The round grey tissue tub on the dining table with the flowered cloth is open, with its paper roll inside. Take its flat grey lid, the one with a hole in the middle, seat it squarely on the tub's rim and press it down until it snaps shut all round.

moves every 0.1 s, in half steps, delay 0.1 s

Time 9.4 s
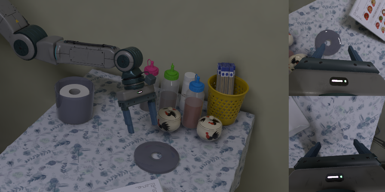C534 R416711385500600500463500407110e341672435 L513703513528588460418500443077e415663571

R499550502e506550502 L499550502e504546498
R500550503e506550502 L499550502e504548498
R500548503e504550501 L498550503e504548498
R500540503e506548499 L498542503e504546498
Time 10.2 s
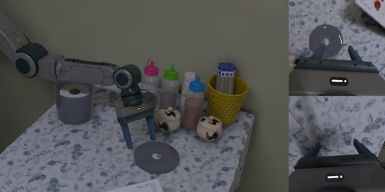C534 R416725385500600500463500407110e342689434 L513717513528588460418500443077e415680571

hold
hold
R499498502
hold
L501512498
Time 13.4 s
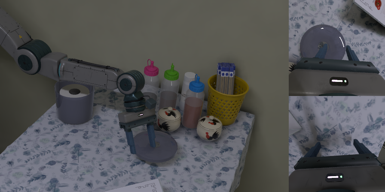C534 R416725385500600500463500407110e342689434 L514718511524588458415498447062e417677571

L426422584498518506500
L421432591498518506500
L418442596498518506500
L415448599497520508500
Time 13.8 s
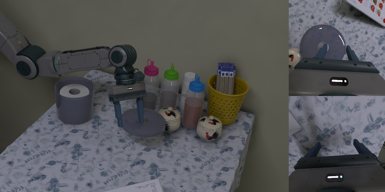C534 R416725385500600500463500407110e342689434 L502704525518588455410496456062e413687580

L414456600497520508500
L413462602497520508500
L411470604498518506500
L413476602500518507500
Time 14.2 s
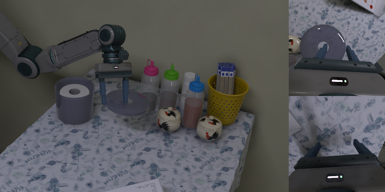C534 R416725385500600500463500407110e342689434 L488696541510587452406492466062e409695594

L424484590498516506500
L437490573499512504500
L459494547499508504500
L479498524
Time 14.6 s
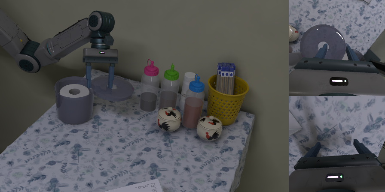C534 R416725386500600500463500407110e342689434 L474693556503587451404489475062e405699611

L493498510
hold
hold
hold
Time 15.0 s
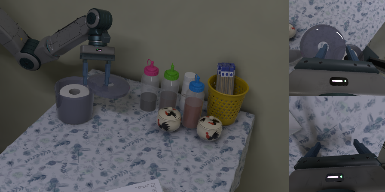C534 R416725385500600500463500407110e342689434 L472693559501587451404488476062e405699615

L459502514
L421506525
L389510534
L382512536
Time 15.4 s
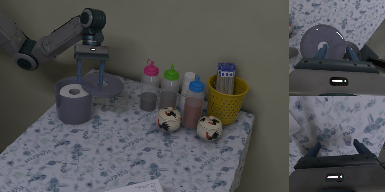C534 R416726385500600500463500407110e342689434 L464694561502587451404488476062e401702619

L397516527
L417522517
L441518505
L456510499
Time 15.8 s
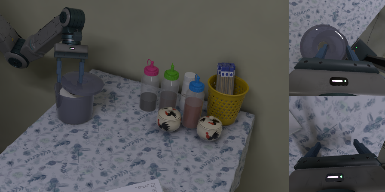C534 R416725386500600500463500407110e342689434 L448697565502587451404488476062e390707630

L468502496
L472500497
L481504498500500493500
L488510499502500487500
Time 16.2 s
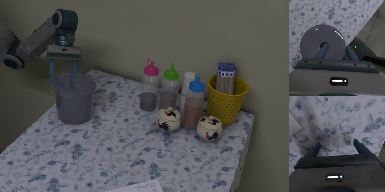C534 R416725385500600500463500407110e342689434 L442699564501587451404488476062e385709631

L493514500503500482500
L494516501504500485500
L496514502504500488500
L499512502
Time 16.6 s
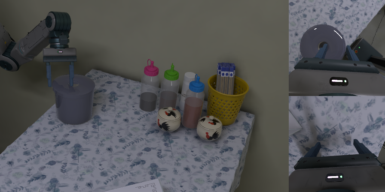C534 R416725386500600500463500407110e342689434 L441701564510587452403498476062e380712630

L499508502502502497500
hold
hold
hold
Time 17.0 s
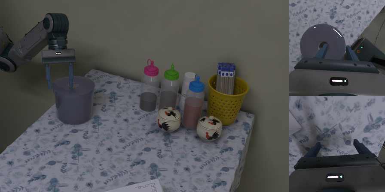C534 R416725385500600500463500407110e342689434 L441702564513587453403501476062e378713630

L500498500
L500492500
L500492497
L498494496
L497498498
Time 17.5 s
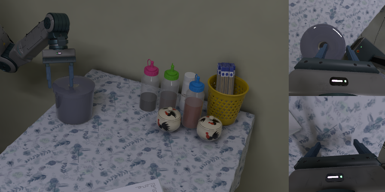C534 R416725385500600500463500407110e342689434 L441701564511588453403500477062e379713629

L496500499
L497504500
L500504500
L500504500
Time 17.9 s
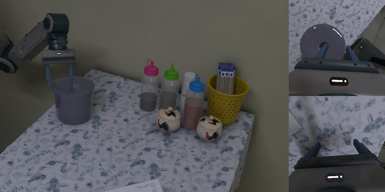C534 R416725386500600500463500407110e342689434 L441702563512588453403500477062e379713628

hold
hold
hold
L499500502502500501500
L499502502503500502500
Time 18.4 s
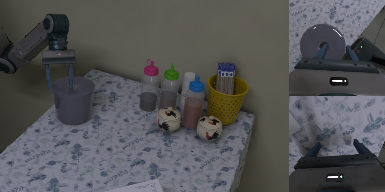C534 R416725385500600500463500407110e342689434 L441702563512588454403501477062e379713628

L499502502506500502500
L499504502506500502500
L499506502506500502500
L499510502
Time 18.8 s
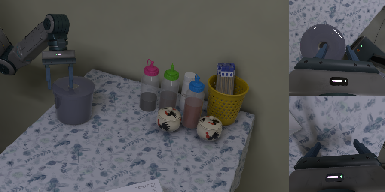C534 R416725385500600500463500407110e342689434 L441702563511589456403500477062e379713625

L499512502
L499514502
L499514502
hold
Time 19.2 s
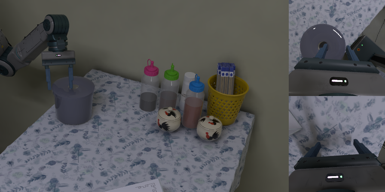C534 R416725385500600500463500407110e342689434 L441703563511590457403501477062e379714624

hold
L500506503
L500498503500498503515
hold
L499496502
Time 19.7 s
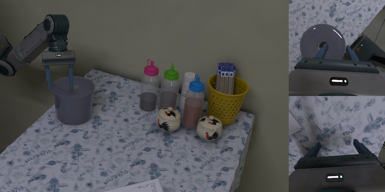C534 R416725385500600500463500407110e342689434 L441703563511590457403501477062e379714624

L498498503500500500500
hold
hold
L499494502
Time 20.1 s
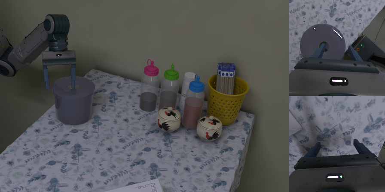C534 R416725385500600500463500407110e342689434 L441703563510590458403500476077e379714624

L498480509497500498500
L497460518494498495500
L494438528492498494500
L495422536491498496500
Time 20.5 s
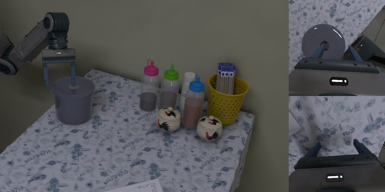C534 R416725385500600500463500407110e342689434 L441700564512589457403501476077e380713627

L501408546
L507400550496500499500
L511408548
L514426541
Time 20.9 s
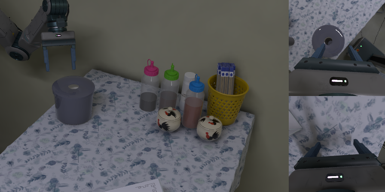C534 R416725386500600500463500407110e342689434 L441686571514587453403502475077e389703642

L511454526
L505476514
L501490506
hold
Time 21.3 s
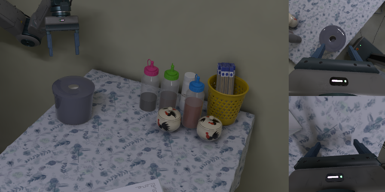C534 R416725386500600500463500407110e342689434 L443677577514587453403502475077e396693651

hold
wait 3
L498500499
hold
hold
